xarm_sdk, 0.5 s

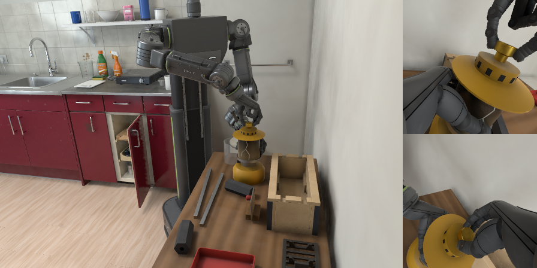R 593 1 223, 0 -2 -100, 26 97 -2, 21, tips 14 23 104, 20 57 106, 5 57 105, -8 34 48, -18 35 43. L 588 6 121, 68 -57 -47, -65 -76 -1, 75, tips 13 4 104, 18 -83 105, 4 -83 105, -10 -80 102, -24 -79 90. Base. Camera 1563 -507 624, -88 30 -37, 34 94 -5
right.set_servo_cartesian([592.7, 0.7, 223.0, -178.9, 0.2, 164.8])
right.set_gripper_position(222)
right.move_thumb(14.4, 23.2, 104.3)
right.move_index(19.9, 56.6, 105.6)
right.move_middle(5.5, 57.0, 104.7)
right.move_ring(-8.2, 34.4, 48.3)
right.move_little(-18.1, 34.8, 43.2)
left.set_servo_cartesian([587.9, 6.1, 120.6, -178.9, -62.0, -41.3])
left.set_gripper_position(787)
left.move_thumb(13.4, 4.2, 104.4)
left.move_index(18.5, -83.3, 105.4)
left.move_middle(4.3, -82.9, 105.3)
left.move_ring(-10.0, -80.5, 102.2)
left.move_little(-23.6, -79.2, 89.8)
base.move(0.0, 0.0, 0.0)

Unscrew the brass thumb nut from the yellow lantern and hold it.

right.set_servo_cartesian([591.8, 2.5, 224.3, -180.0, 0.0, 176.4])
right.set_gripper_position(243)
right.move_thumb(14.0, 21.6, 104.1)
right.move_index(20.0, 57.8, 105.1)
right.move_middle(5.5, 58.0, 104.7)
right.move_ring(-8.2, 34.1, 48.6)
right.move_little(-17.9, 34.8, 43.1)
left.set_servo_cartesian([588.3, 7.0, 118.1, -179.4, -61.9, -40.9])
left.set_gripper_position(628)
left.move_thumb(10.8, -13.0, 106.4)
left.move_index(17.7, -74.4, 106.1)
left.move_middle(3.5, -77.9, 105.5)
left.move_ring(-10.2, -77.2, 102.6)
base.move(0.0, 0.2, 0.0)
